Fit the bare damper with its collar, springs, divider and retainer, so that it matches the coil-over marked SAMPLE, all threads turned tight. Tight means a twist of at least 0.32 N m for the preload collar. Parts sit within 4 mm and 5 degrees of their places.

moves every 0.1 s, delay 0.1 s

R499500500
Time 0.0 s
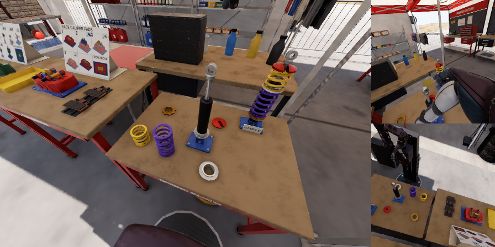C548 R503499310472566569594505534080t513490603i518589604m503590605r489590602l476588586e545478231 E525548

Rt500499500i500502500
Rt500493497i500508496m500505498r500502499
Rt499487493i500514492m500512493r500508496l500504497
R500500501t500483488i500519487m500517488r500515490l499510493
Rt499486489r500516489l498515486
Rt499491492i500510491m500511492l498513488
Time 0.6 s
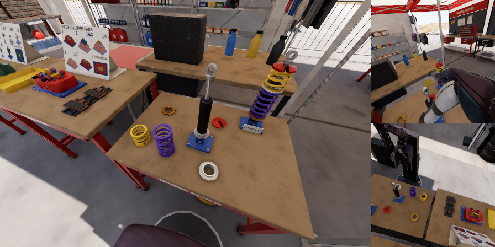C548 R503499310472566569594505534080t512478597i518601599m503600599r489597598l477590584e546478231 E525548

Rt501496496r500508494
Rt501498498i500502498
Rm500501499l499503496
Rr500501499l499503496 B500502501
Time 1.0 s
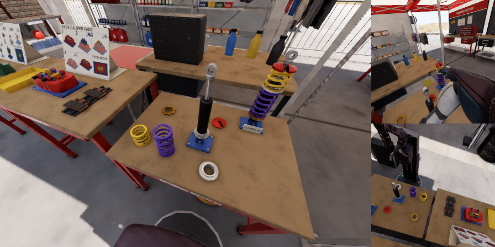C548 R503499310472566569594505534080t513469589i518610590m503611591r489610589l475602574e546478231 E525548

B501508503
B502516506
Rl499503496 B503524509
B504531512
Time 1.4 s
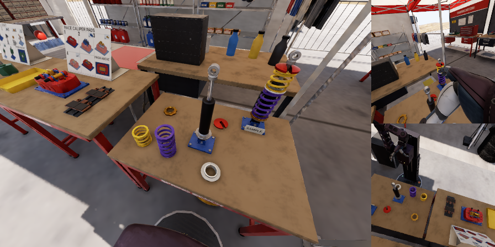C548 R503499310471566569594505534080t513469589i518610590m503611591r489611588l475603573e545478232 E525548

B505539515
B505545518
B505551521
B506556522
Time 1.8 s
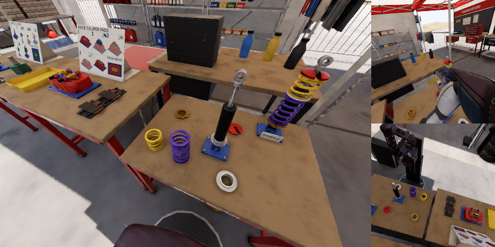C548 R503499310472566569594505534080t513469589i518610590m503611591r489611588l474604571e545478231 E525548

B507560523
B507563525
Rl500501499 B507566526
B507568527
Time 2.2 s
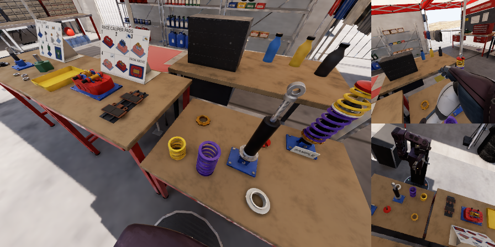C548 R503499310472567569594505534080t513469589i518610590m503611591r489611588l474605571e545477231 E525548

B507569528
B507569528
B507570527
B507568526
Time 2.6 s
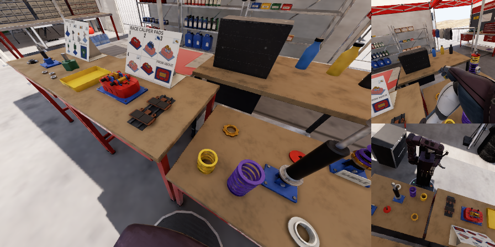C548 R503499310472566569594505534080t513469589i518610590m503611591r489611588l474605570e545478231 E525548

B507565525
B507561524
B506556523
B506551521
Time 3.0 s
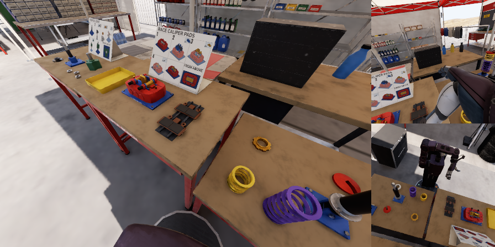C548 R503499310472567569594505534080t513469589i518610590m503611591r489611588l474605570e546477230 E525548

B505546518
B504539515
B504533513
B503525510
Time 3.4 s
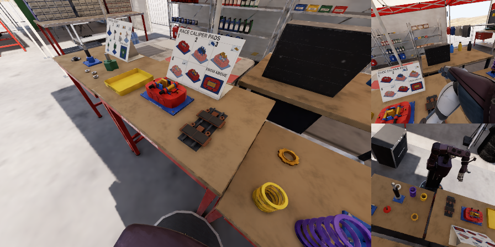C548 R503499310472567569594505534080t513469589i518610590m503611591r489611588l474605570e546477231 E525548

B502518507
B501510504
hold
hold
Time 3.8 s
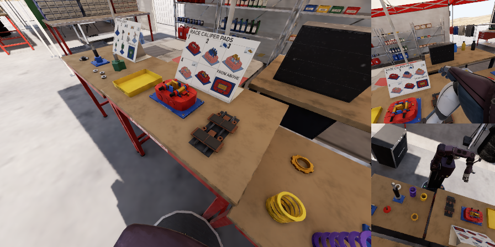C548 R503499310472567569594505534080t513469589i518610590m503611591r489611588l474605570e546477231 E525548

hold
hold
hold
hold
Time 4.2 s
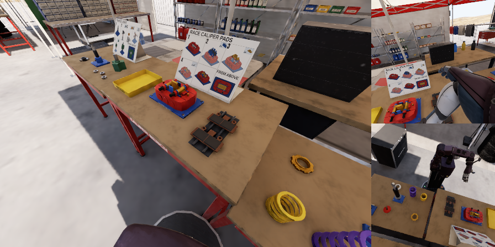C548 R503499310472566569594505534080t513469589i518610590m503611591r489611588l474605570e545478231 E525548

hold
hold
R499496500e500496500
R499489500e500489500
R499482501e500482500
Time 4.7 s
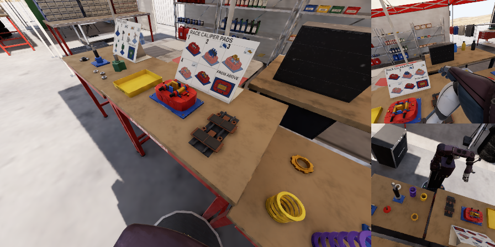C548 R503499310472566569594505534080t513469589i518610590m503611591r489611588l474605570e546478231 E525548

R499476501e500479500
R500473500e500478500
R500476500e500478500
R499479501e500478500
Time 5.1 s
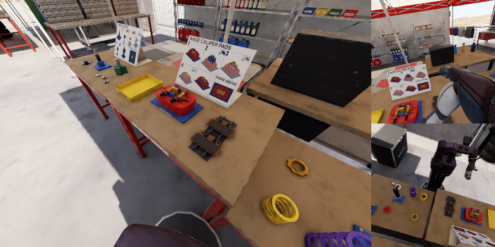C548 R503497310472567569594505534080t513469589i518610590m503611591r489611588l474605570e545479231 E525548

R499478501e500478500
R499478501e500478500
R499479500e500478500
R499483500e501478500
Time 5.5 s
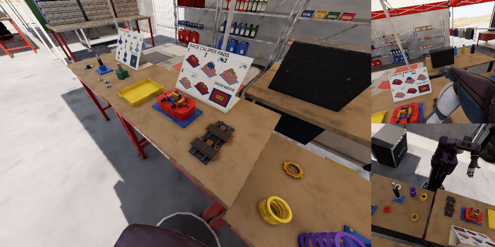C548 R503497310472567569594505534080t513469589i518610590m503611591r489611588l474605570e545479231 E525548

R499490500e501484500
R500497501e500493500
hold
hold
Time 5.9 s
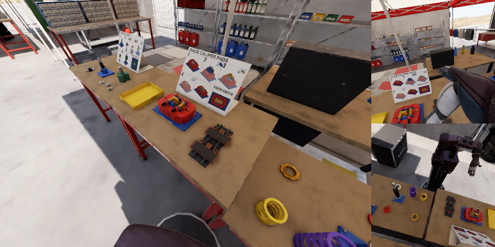C548 R503500310472567569594505534080t513469589i518610590m503611591r489611588l474605570e546477231 E525548

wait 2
R499500500
R498502501500499502500
R496504503499498505500
R494506504498498509500
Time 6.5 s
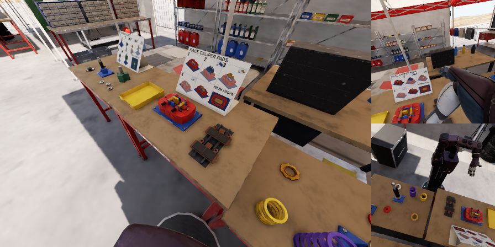C548 R503500310470566569594507534080t513469589i518610590m503611591r489611588l474605570e546478231 E525548

R492509506497497512500
R490511507496496515500e515506516
R488513507495496519500e519508520
R486513506493496523500e522510522
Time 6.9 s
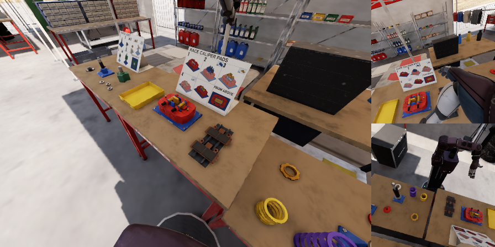C548 R498503312455562564589526538080t513469589i518610590m503611591r489611588l474605570e550479235 E525548

R485512506492496527500e524512523
R484511505491497531500e527516525
R485510504489498534500e529520526
R486507503486498536500e530524527
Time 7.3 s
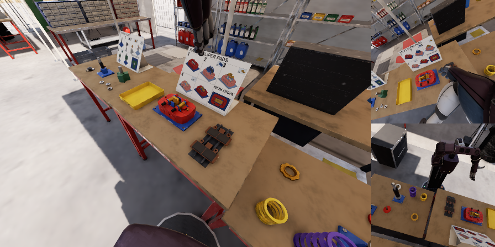C548 R491508314430545555569563536080t513469589i518610590m503611591r489611588l474605570e559484245 E525548

R488503503484499539500e532529528
R492498503481501543500e534534529
R497494504478503545500e535539527
R504491506475504546500e535544525
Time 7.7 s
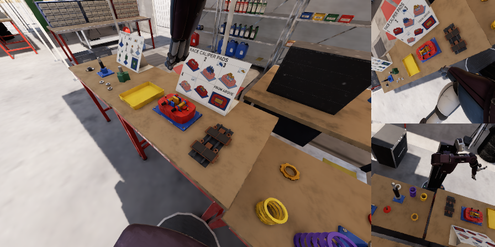C548 R487507315413511548521597515080t513469589i518610590m503611591r489611588l474605570e572495256 E525548

R511488508473505548500e534550522
R520486510470505550500e534555518
R529487513468505550500e532559514
R539489517466505551500e531564509
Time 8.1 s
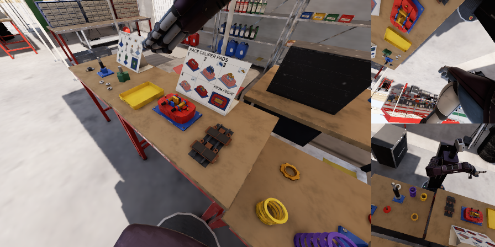C548 R493501319423475558454585476080t513469589i518610590m503611591r489611588l474605570e586515265 E525548

R548493521465505552500e528565503
R558498523464505552500e524565497
R566505523464504552500e522566489
R573513523465504553500
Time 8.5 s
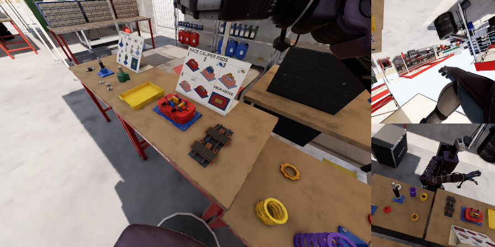C548 R516499329453465581412513454080t513469589i518610590m503611591r489611588l474605570e597540267 E525548

R578522522466504553500e515564478
R581531519468503552500e510563474
R582540514471504552500
R583548509473505552500
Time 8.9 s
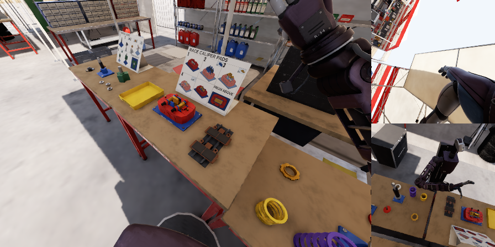C548 R550510338478484596433431473080t513469589i518610590m503611591r489611588l474605570e604566258 E525548

R581553502477506550500e503546459
R578557495480507548500
R575560488482509547500
R570561482485510545500e499527454
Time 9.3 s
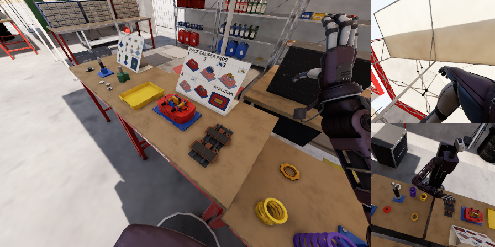C548 R584533338490506599496400505080t513469589i518610590m503611591r489611588l474605570e606586241 E525548

R564560477487512542500e498520454
R558557472490513538500e497515456
R551554469492513535500e496510458
R546551466494514532500e497506460
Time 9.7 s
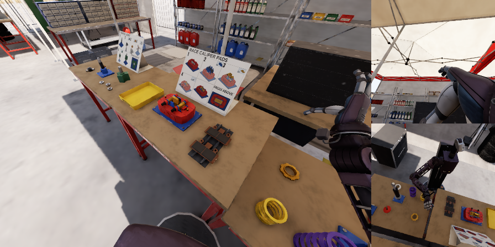C548 R610558328498520598554418518080t513469589i518610590m503611591r489611588l474605570e605595222 E525548

R541547464495515529500e497501463
R535541465496515526500e497498467
R529536466497514522500e497496471
R525532467498513519500e498495473
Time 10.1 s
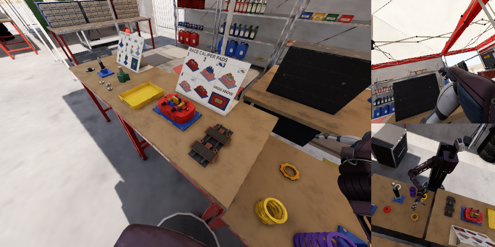C548 R628577314508527596585448508080t513469589i518610590m503611591r489611588l474605570e604596207 E525548

R521527469498513517500e498494477
R518522472499512514500e499493481
R514518476499511511500e499493484
R511515479499509509500e499494487
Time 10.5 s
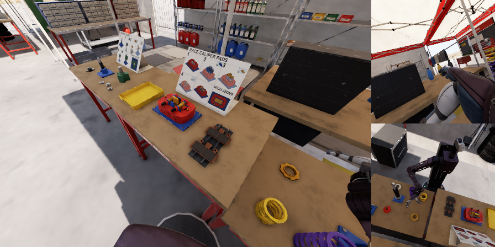C548 R637588301517531593595468493080t513469589i518610590m503611591r489611588l474605570e603594197 E525548

R508512483500508508500e500494489
R505509487500506506500
R503505491500504503500
R502503495499502502500
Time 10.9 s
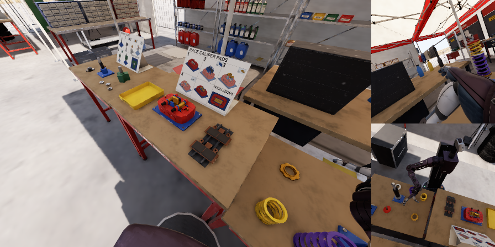C548 R641593294523534591596478484080t513469589i518610590m503611591r489611588l474605570e603591192 E525548

R500501499
R499500501500500500500
R499499501
hold
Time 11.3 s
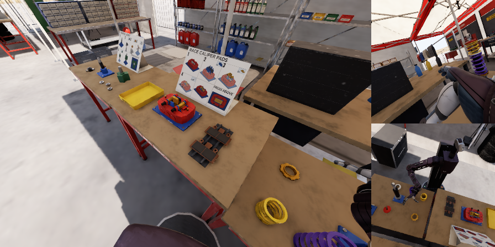C548 R641593293524534591596479483080t513469589i518610590m503611591r489611588l474605570e603591191 E525548

hold
hold
hold
R498499501
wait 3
R498507503498503500500t500506506i500494505m500489508r500490508l502496505
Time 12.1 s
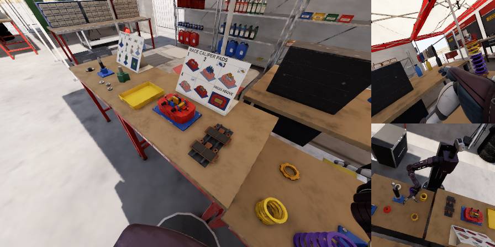C548 R641593293524534591596479483080t513469589i518610590m503611591r489611588l474605570e603591191 E525548

R498516507497506501500t500510509
R497527511495509502500t500509507i500494504m500495504r500494504l501496505e492523522
R496536515493512502500t500501500i500494504m500497502r500496502l501495505e489528530
R495542518492514503500t500498498
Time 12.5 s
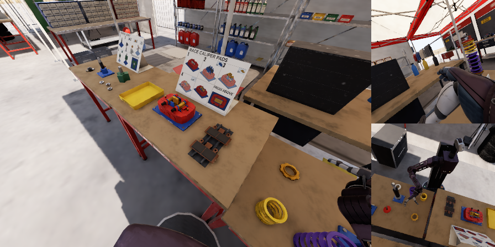C548 R641600296530538587595480476080t513477596i518605594m503602598r489602595l475602574e601597197 E525548

R495546519491515504500
R495546519491515505500t500502501i500498501m500498501e469536544
R495545519492515505500t500500501i500499501m500500501e459536547
R495546519492515506500t500504502i500498501m500499500e453532550
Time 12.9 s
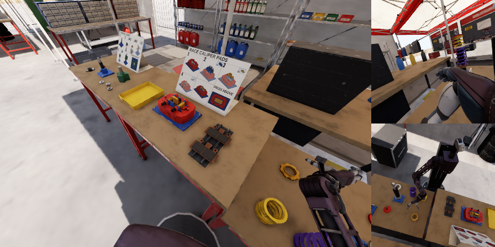C548 R640619303545550574589481459080t513476595i518600597m503600599r489601595l476598578e591611213 E525548

R495547519492515506500t500513506i500492504m500496501e453524553
R495545517493515506500t500503501i500499500m500499500e459513552
R495541516493514506500t500499500i500502499m500501500e471502548
R496531512495511505500
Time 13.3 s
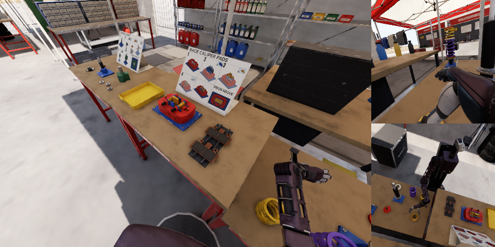C548 R638638310554562557580483443080t512484599i518595600m503598600r489600596l476598578e573621235 E525548

R498522508497507503500
R499511504499504501500
hold
hold
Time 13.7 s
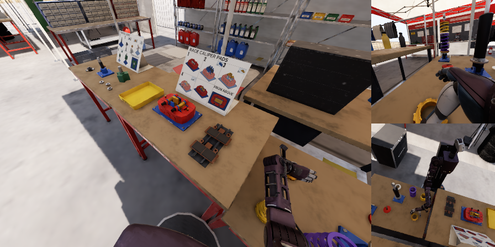C548 R638648313557567548574483435080t513479598i518599598m503600599r489600596l476598578e569619246 E525548

hold
R499499499
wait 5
R500499499
hold
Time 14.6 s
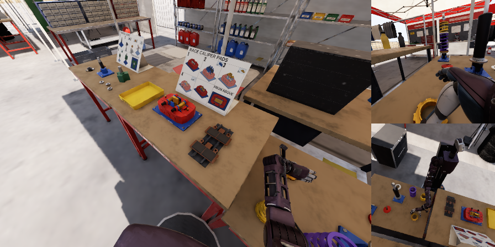C548 R638648313557567548574483435080t513479598i518599598m503600599r489600596l476598578e568619246 E525548

hold
hold
E492500
E468500
E435500
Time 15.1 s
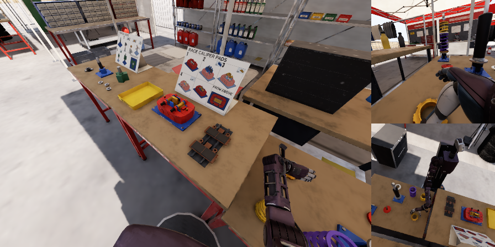C548 R636648316556567549575483436080t513479598i518599598m503600599r489600596l476598578e568619247 E524548

E404500
E384500
E381500
E398500
